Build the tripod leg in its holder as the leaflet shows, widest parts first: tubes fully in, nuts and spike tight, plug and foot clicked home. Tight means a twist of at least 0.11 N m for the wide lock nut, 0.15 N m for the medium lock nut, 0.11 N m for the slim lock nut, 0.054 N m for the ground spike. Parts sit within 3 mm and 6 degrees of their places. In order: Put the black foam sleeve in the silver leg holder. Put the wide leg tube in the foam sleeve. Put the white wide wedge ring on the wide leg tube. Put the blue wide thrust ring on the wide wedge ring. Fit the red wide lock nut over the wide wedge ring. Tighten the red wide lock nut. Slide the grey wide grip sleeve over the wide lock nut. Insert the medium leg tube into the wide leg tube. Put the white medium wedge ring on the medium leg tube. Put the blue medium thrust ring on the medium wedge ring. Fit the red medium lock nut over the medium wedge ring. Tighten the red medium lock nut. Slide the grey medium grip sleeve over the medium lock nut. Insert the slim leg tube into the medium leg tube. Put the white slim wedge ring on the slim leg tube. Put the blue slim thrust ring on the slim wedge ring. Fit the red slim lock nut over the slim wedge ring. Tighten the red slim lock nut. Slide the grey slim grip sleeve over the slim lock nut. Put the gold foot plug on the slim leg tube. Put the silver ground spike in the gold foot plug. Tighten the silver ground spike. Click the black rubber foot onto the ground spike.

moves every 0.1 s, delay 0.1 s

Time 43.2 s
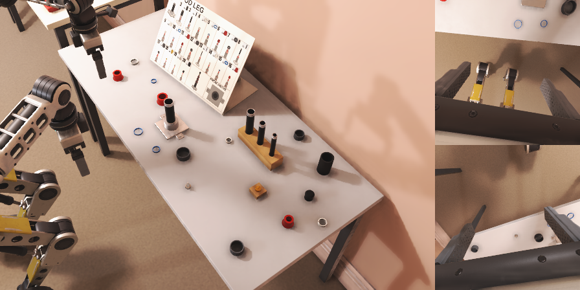C552 R414718410500600500454500589110e379675348 L411717494500600500546500411110e347675525

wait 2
R500500499500501500500
R501500497501502500500
R501499494502503500500
R501499492502504500500e495504493
R501500491502506500500e493504492
R501500489503507500500e493507491
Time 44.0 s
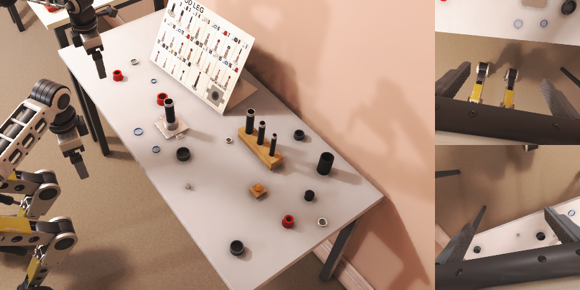C552 R414718408500600502458498591110e377677346 L411717493500600500546500411110e347675525

R502501487504508501500e492510489
R502501487505508501500e492512488
R501502487505509501500e493514487
R501503487505509502500e493515487
R501505487506509503500e494518488
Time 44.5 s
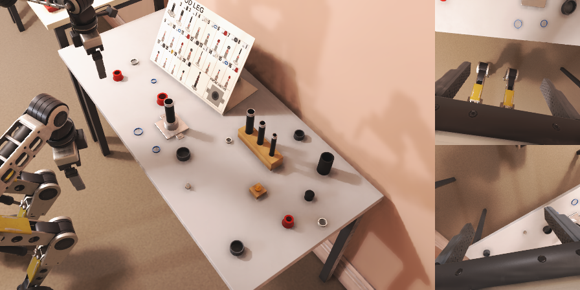C552 R415718401500599510472490596110e373683340 L411717493500600500546500411110e347675525

R501506489507509503500e494521487
R500507491507509503500e496522488
R499509493507508504500e498523490
R500510496507507505500
R500510500507506505500e503525494
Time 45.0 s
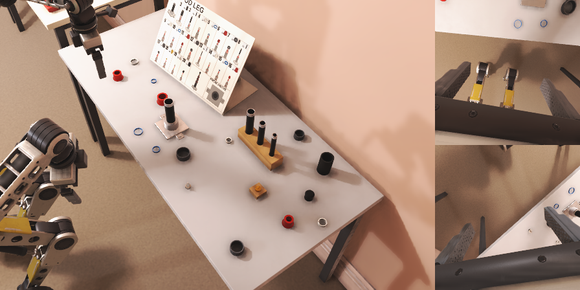C552 R415722396496597524489476596110e371694333 L411717493500600500546500411110e347675525

R500510503507505505500e506526496
R500511507507504505500e509528498
R500510510506502505500e512525501
R500509514505501505500e516522504
R500507517504500505500e517520507
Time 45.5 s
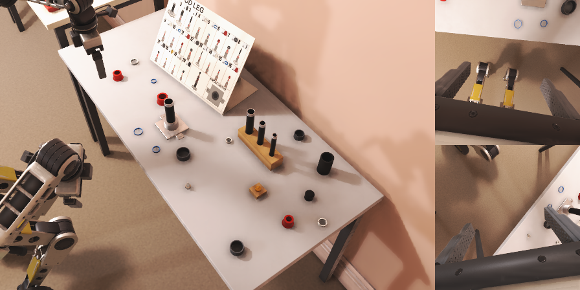C552 R415727397491593536500464593110e375708332 L411717493500600500546500411110e347675525

R499506519503499505500e519517509
R498505521502498504500e521515512
R498502522500497503500e522509514 Le500498500
R498500523499496503500e522503515 Le500499499
R498498524497496502500e523499518 Le500501499
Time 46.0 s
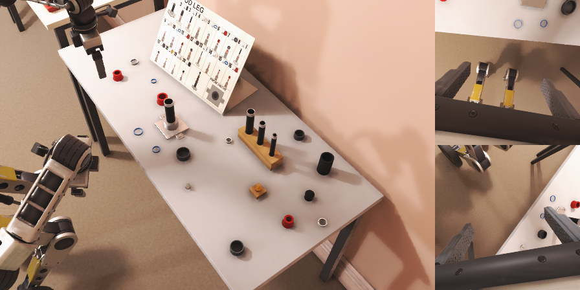C552 R415730408481589541502459591110e385717337 L411717493500600500546500411110e347674525

R497497523496496500500e522497519
R496496521495497499500e519493517 Le500499500
R496496519494497498500e516488517
R497495518494497497500e515485517
R497494515493498497500e513484516
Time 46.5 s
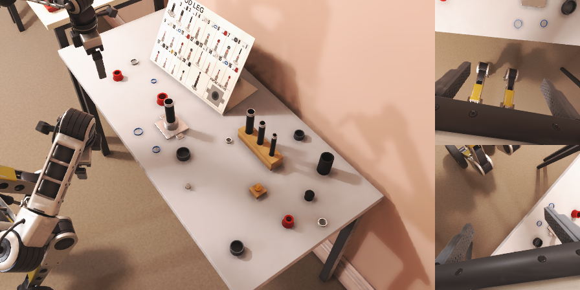C552 R413729420479592532495467594110e397714347 L411717493500600500546500411110e347674525

R497494513492499496500e511483515
R498494511492499495500e509481515
R498493509492500495500e506479513
R499493507493501495500e504480512
R499494505493501495500e503482511
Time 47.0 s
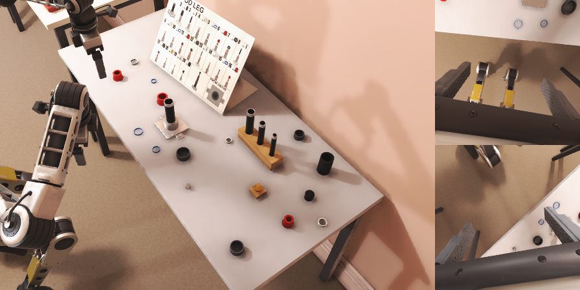C552 R412725427486597517491482598110e402704355 L411717494500600500546500411110e347674525

R500494504493501495500e502482510
R500494503494502495500e500483508
R500495502495502496500e499486506
R500496501495501496500e498487504
R501496500496501496500e498489504
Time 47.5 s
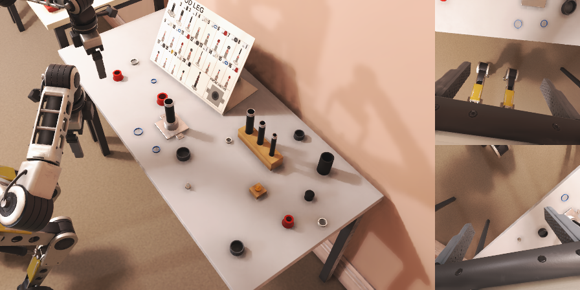C552 R411722429495600505493494600110e403694360 L411717494500600500546500411110e347674525

R501496500497501497500e499492503
R501498500498501498500e499494502
R500499500499501499500
hold
hold
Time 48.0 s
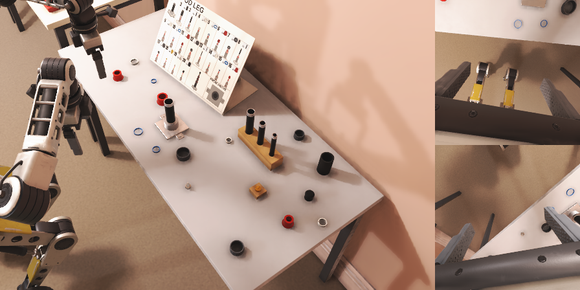C552 R412721429500600500495500600110e402690362 L411717493500600500546500411110e347674525

hold
B501500496
B504500487
B508500476
R501500499 B512500465
L501500499 B515499455
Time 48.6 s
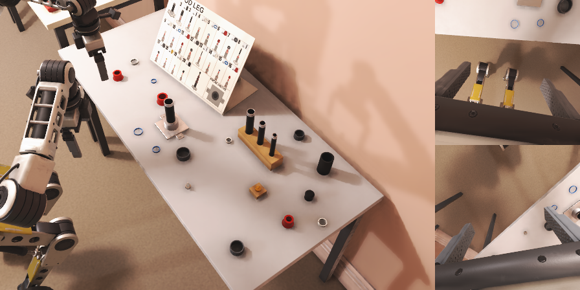C552 R412721426500600500499500600110e401690359 L414717490500600500543500410110e351674524

B518499446
B520499438
B522499432
B524498427
R500500499 L500500499 B525498424
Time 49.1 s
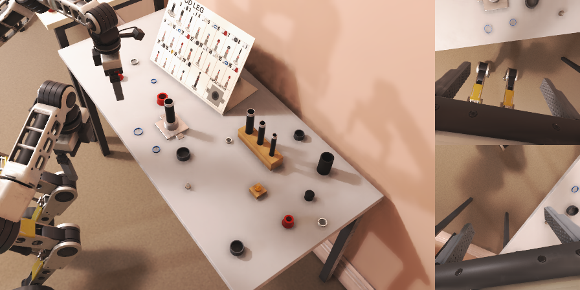C552 R416721408500600500520500598110e390690345 L431717470500600500523500403110e377674516

B525498422
B525498421
R499500500 B525498422
B524498425
B523499429
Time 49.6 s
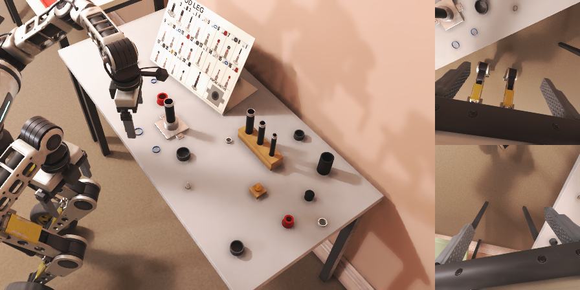C552 R414721381500600500548500588110e371690329 L447717436500600500493500400110e408674496

R500500500 B521499435
B519499443
B516499451
B513500460
R500500501 L500500501 B510500470
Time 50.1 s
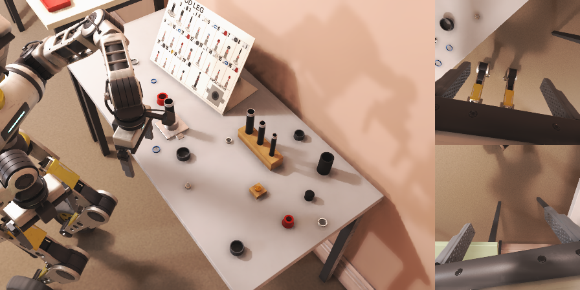C552 R407721362500600500567500574110e353690321 L452717408500600500470500405110e429674475

B506500481
R501500501
L500500501 B501500503
B504500513
B507500523
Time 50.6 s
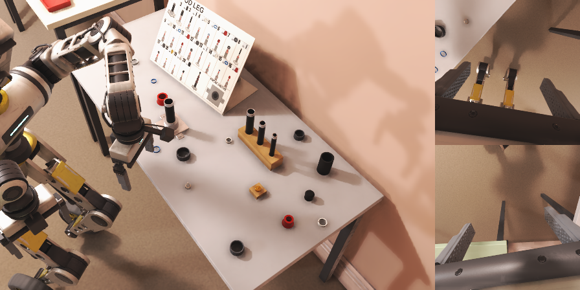C552 R405721357500600500571500570110e349690319 L452717401500600500465500406110e433674469

L501500501 B510500532
R501500501 B512500541
B514501550
B516501558
L501500501 B518501564
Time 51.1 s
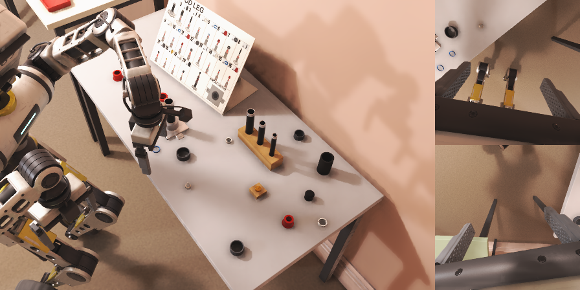C552 R422721364500600500561500579110e371690319 L463717414500600500477500403110e434674479

B520501569
B521502574
B522502578
B522502580
B523501580
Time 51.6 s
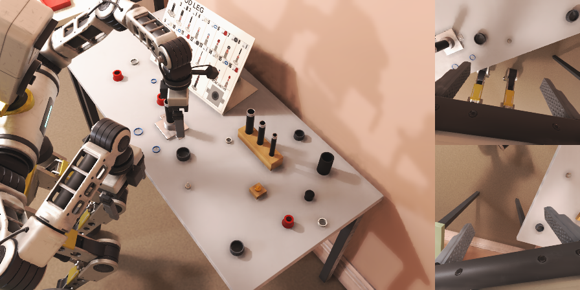C552 R451721386500600500538500593110e414690328 L477717444500600500504500400110e432674500

B523501579
B522501578
B521502575
L499500500 B520502571
B519501566
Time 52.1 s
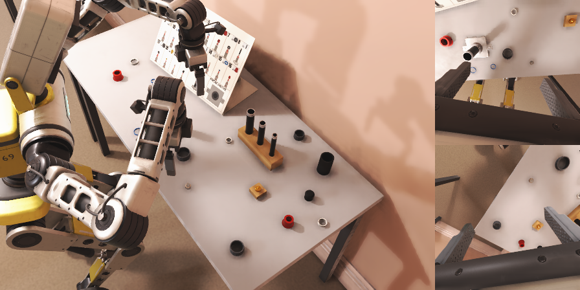C552 R475721417500600500509500600110e457690351 L483717481500600500533500406110e424674520

B517501560
B514501552
B512501544
B510500535
L501500499 B508500526
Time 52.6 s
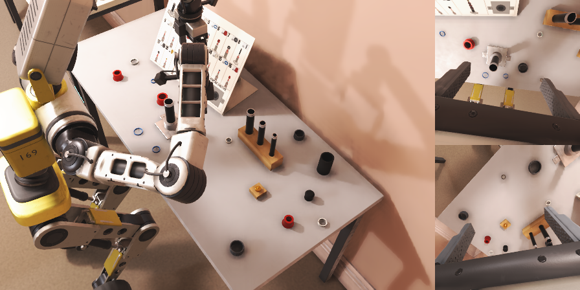C552 R487721443500600500487500599110e482690375 L481717507500600500553500415110e414674534

R500500499 B505500516
L500500499
hold
R500500499
hold
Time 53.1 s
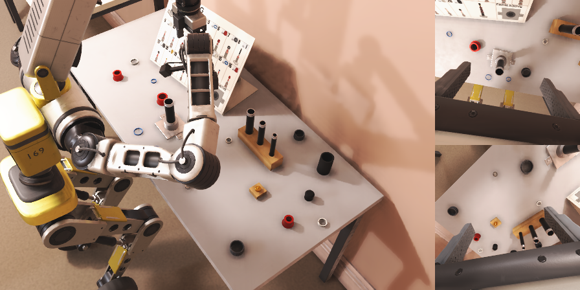C552 R489721450500600500482500598110e488690382 L480717514500600500557500418110e412674536

L500500500
hold
hold
B504500500
B515500500
B526500500
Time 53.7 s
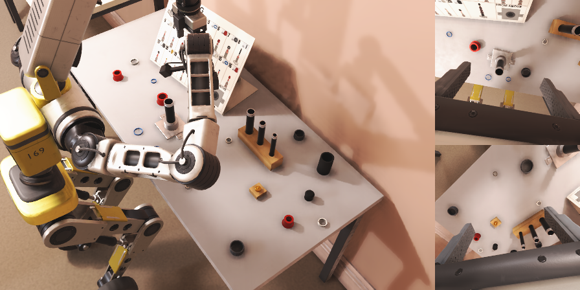C552 R489721450500600500482500598110e488690382 L480717514500600500557500418110e412674536

B528500500
B517500500
hold
hold
hold
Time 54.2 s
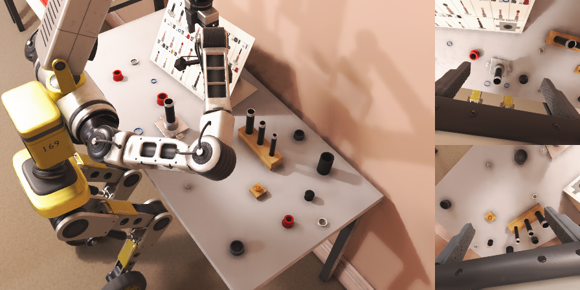C552 R497721456500600500482500598110e497690388 L488717519500600500557500418110e421674542

hold
hold
R515508500500511501460 L489509510500499500460
R532516500500524503460 L478518521500498500460
R546520501500536506465 L470524530500496500460
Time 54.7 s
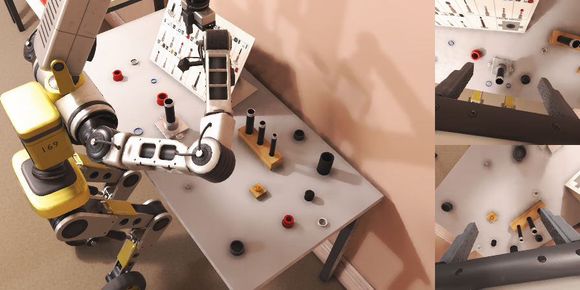C552 R501723455499600500494500600083e496691387 L484720522500600500558500419086e418674544

R554519500501544506500 L464524534500495500481
R559518500502549506500e504506506 L460522538500495500500e459505536
R561516501504552505500e505503509 L459520540500495501500e457506532
R562514502505555504500e506504511 L459518539500495501500e456509528
R562514502506556503500e506505513 L459518539500495500500e455512525
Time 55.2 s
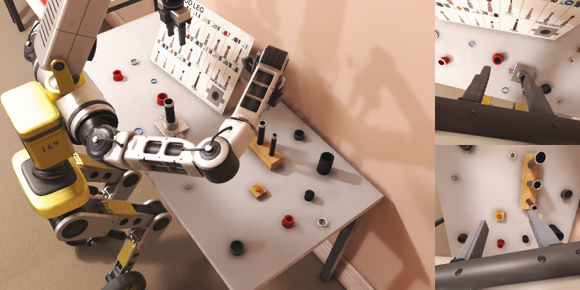C552 R532732456490599510572500569063e499695390 L464732542500600500565500424052e398677564

R562515503507556502500e506505514 L458517539500495501500e454515522
R563516502508556501500 L458517540500494501500e454517519
R563519502508556499500 L459518540500494501500e454518515
R561525501507556497500 L460520539500494500500
R557533500507554495500 L461524537500494500500
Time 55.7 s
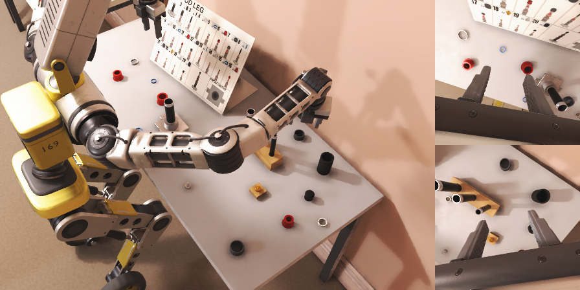C552 R565742457507596526596501471063e503698399 L442742563500600500573500431052e373686575

R551540499506553494500 L462528536500495501500
R540549499505550494500 L465534533500495501500
R528554499504546494500 L468540530500495501500
R516549498502535495500 L473546525501495501500
R507539499501523496500 L479550520501495500500
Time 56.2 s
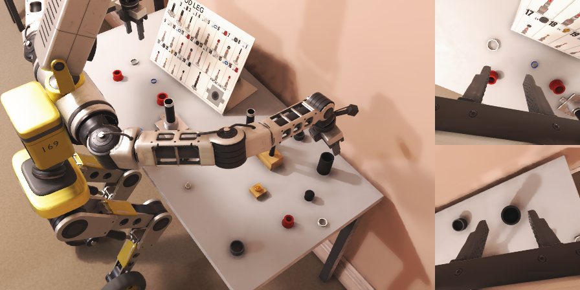C552 R587767455536593513536500407063e506707409 L422760581500600500579500439052e352701578

R502523500501511497500 L485554515500495500500e488523500
R501509501 L490556510500495500500
L494548505
R500500501500500500500 L498536502501498500500
L500521500
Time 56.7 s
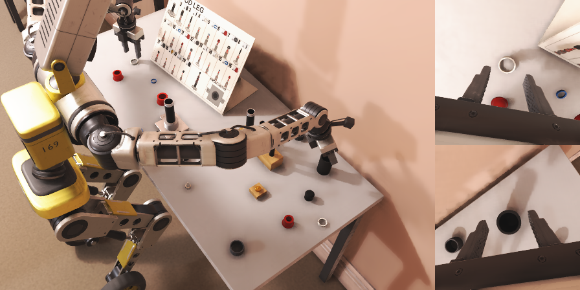C552 R588775455540591509521500402063e507712411 L416788587500600500584500445052e348712579

L501508500e500507501
Le499505500
hold
hold
hold
R500509500
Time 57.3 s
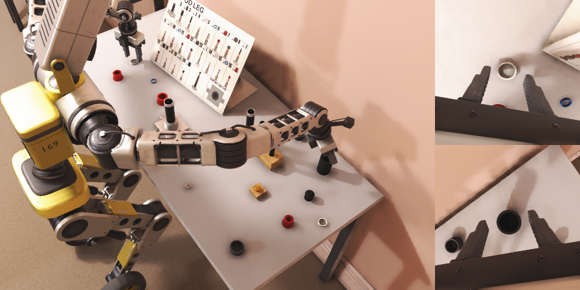C552 R588775455540591508521500402063e507711411 L416792587500600501584501446052e349714579

R500517500
R501522500
R501523500
R500522501
R500519501
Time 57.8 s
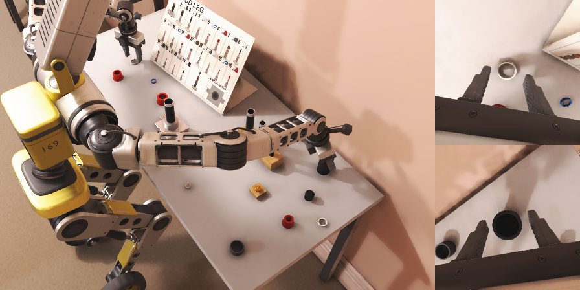C552 R588784455540591508521500402063e507716413 L416792587500600501584501446052e349714579

R499512500
R500505500500500500478
hold
hold
R500500500500500500497
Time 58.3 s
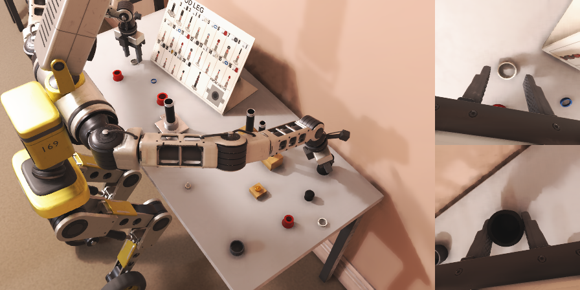C552 R588790455540591508521500402042e507719414 L416792587500600501584501446052e349714579

hold
hold
hold
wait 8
R498484502500499500500
R495468505
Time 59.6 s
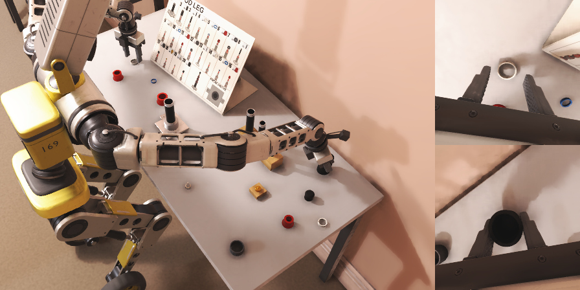C552 R588790455540591508521500402040e507719414 L416792587500600500584501446052e349714579

R487456512500498500500
R478454521500496500500
R469456527500496500500
R461463530500496501500
R457469531500495501500
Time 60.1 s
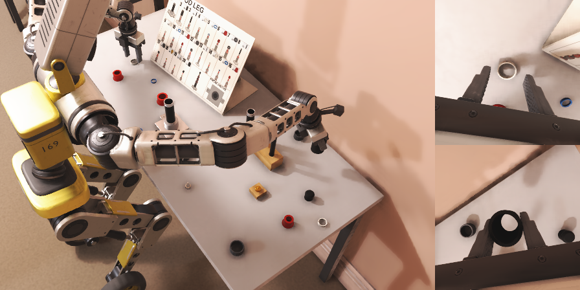C552 R579768464540591511526500404040e506706408 L416792587500600500584501446052e349714579

R454473531500495500500
R451477531500495500500e495480500
R449480530500495501500e495480504
R447482528500495501500
R446483527500495501500
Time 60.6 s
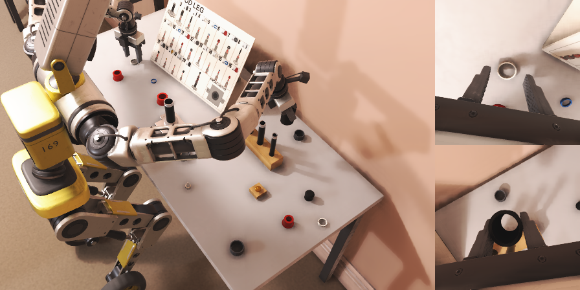C552 R553754480539591514535500406040e503695407 L416792587500600500584501446052e349714579

R445485526500495501500
R444487524500495501500
R442489521500495500500
R441490519500495500500e493483516
R441491518500495501500e492482519
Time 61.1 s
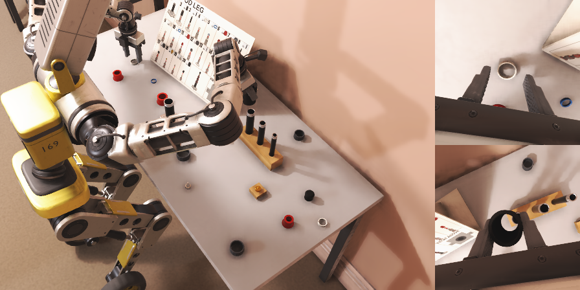C552 R523746493537591518543500410040e501687412 L416792587500600500584501446052e349714579

R441492516500495501500e492483521
R440494513500495501500
R439497511500495501500
R439500509500496500500
R439502507500496500500
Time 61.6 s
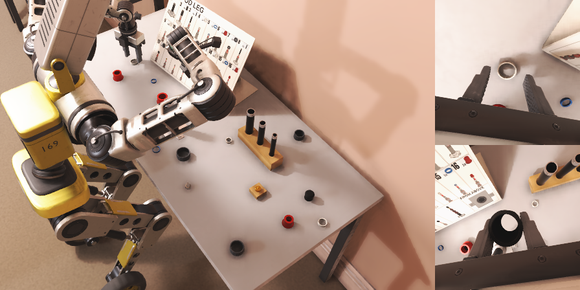C552 R490742501535591521552500414040e496678424 L416792587500600501584501446052e349714579

R441508503500496501500e483487531
R448515501500496501500
R465520500
R482522499500498500500
R494515499
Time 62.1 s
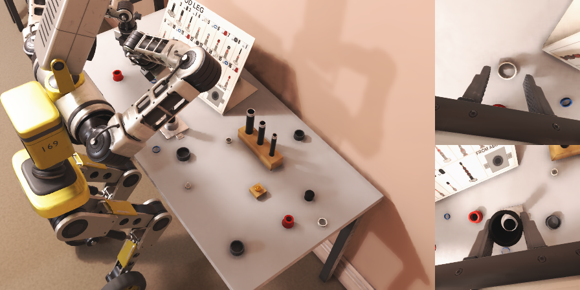C552 R462748503534591523557500418040e489673440 L416792587500600500584501446052e349714579

R499506500
hold
hold
hold
R500510500
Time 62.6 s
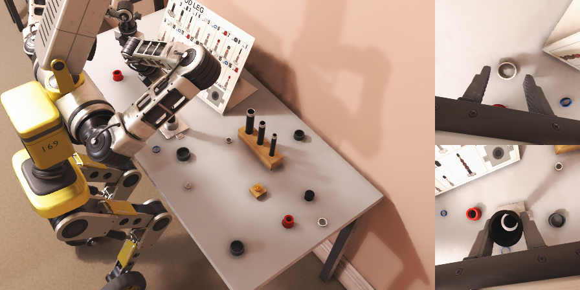C552 R460752503534591524558500418040e489674442 L416792587500600501584501446052e349714579

R500519500
R500517501
R500511500
R500508500
R500509500
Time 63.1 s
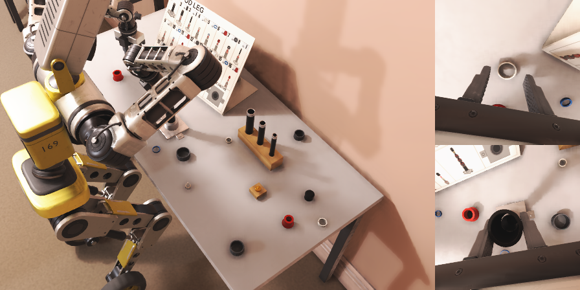C552 R460758503534591524558500418040e489677445 L416792587500600501584501446052e349714579

R500507500
hold
hold
hold
R500509500
R500518500
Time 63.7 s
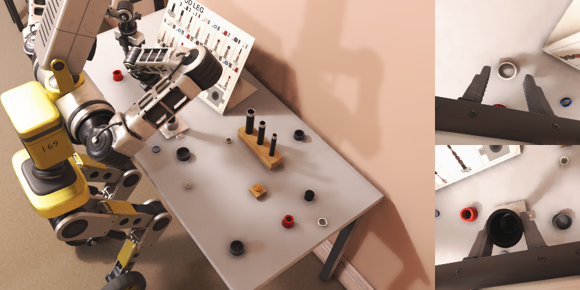C552 R460760503534591524558500418040e490678446 L416792587500600500584501446052e349714579

R500524500e500510510
R500526500e500511511
R500525500e502513511
R500524500e502514511
R500522500e501513510
